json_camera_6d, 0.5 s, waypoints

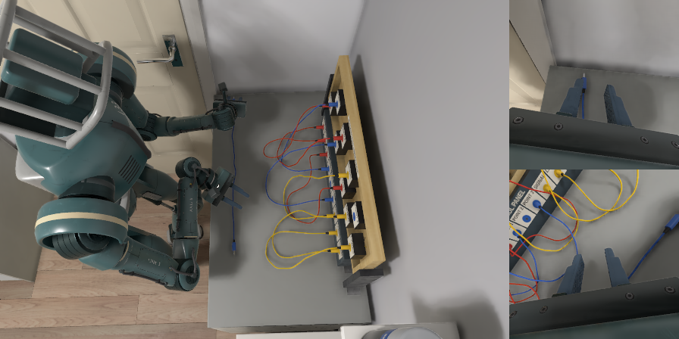R -42 99 1161, 74 49 46, -53 85 -5, 33. L -74 -257 1332, 11 -46 88, 99 10 -8, 33. Base. Camera 1173, -3 -43 -90
{"right": {"position": [-0.042, 0.099, 1.161], "rotation": [0.414, 0.202, -0.888, -0.525, 0.849, -0.052], "gripper": 0.033}, "left": {"position": [-0.074, -0.257, 1.332], "rotation": [0.051, -0.883, -0.466, 0.992, 0.097, -0.076], "gripper": 0.033}, "base": [0.000, 0.000, 0.000]}

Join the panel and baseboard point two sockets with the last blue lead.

{"right": {"position": [-0.041, 0.099, 1.161], "rotation": [0.413, 0.202, -0.888, -0.525, 0.849, -0.051], "gripper": 0.033}, "left": {"position": [-0.074, -0.257, 1.331], "rotation": [0.049, -0.884, -0.465, 0.992, 0.096, -0.080], "gripper": 0.033}, "base": [-0.049, 0.036, -0.070]}
